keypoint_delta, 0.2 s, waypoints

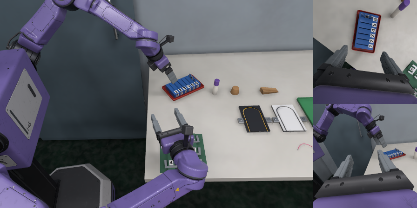R 5 561 479, -31 -2 95, 95 1 31, 70. L 22 619 772, 36 91 20, 49 0 -87, 94. Camera 746, -3 72 69, 100 4 0

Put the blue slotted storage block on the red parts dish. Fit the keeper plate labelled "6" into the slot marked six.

R500500500 L498497499499500500499500500
